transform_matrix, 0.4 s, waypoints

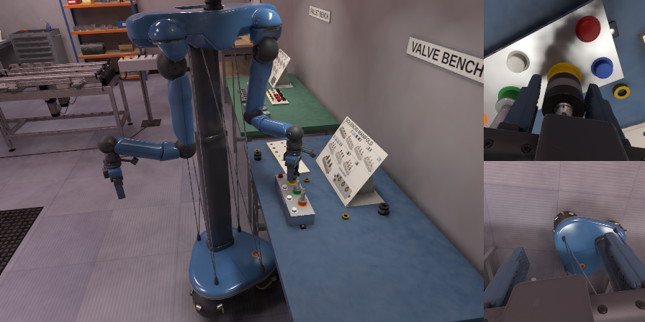R 43 -513 152, 0 0 -100, -99 12 0, 94. L 295 231 98, 0 0 -100, -52 86 0, 55. Base. Camera 1294 -594 959, -75 41 -52, 50 87 -3
right matrix: -0.119 -0.993 -0.003 0.043 -0.993 0.119 0.002 -0.513 -0.001 0.003 -1.000 0.152; gripper: 0.094
left matrix: -0.857 -0.516 0.001 0.295 -0.516 0.857 0.002 0.231 -0.002 0.001 -1.000 0.098; gripper: 0.055
base: 0.000 0.000 0.000

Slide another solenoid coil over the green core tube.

right matrix: -0.119 -0.993 -0.003 0.043 -0.993 0.119 0.001 -0.513 -0.001 0.003 -1.000 0.152
left matrix: -0.834 -0.552 0.004 0.295 -0.552 0.834 0.003 0.234 -0.005 0.000 -1.000 0.161
